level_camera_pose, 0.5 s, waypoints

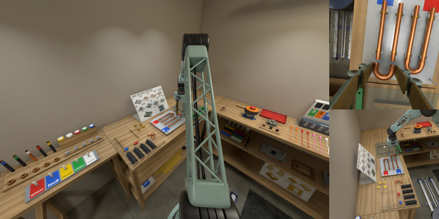R 160 677 987, 0 100 0, -69 0 72, 68. Base. Camera 759, 0 53 85, 100 0 0
R540669497500600500431500572068 B500500500

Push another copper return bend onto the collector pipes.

R539676496500600500431500572059
